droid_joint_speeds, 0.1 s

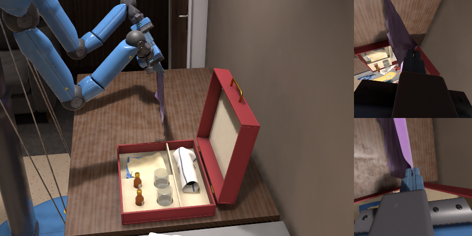R joints -18 16 116 14 -95 -73, 563 -7 345, 47 40 -78, 86 1 52, 2. L joints 23 17 111 41 -107 79, 564 263 344, 45 -49 -75, 86 0 51, 2. Torso joints 813. Base. Camera 342 -1690 1172, 15 83 -53, 99 -16 1

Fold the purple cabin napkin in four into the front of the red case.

[0.07, -0.01, -0.01, 0.06, 0.01, -0.04, 1.00, -0.06, 0.00, 0.01, -0.05, 0.01, 0.04, 0.95, 0.000, 0.000, 0.005, 0.00]
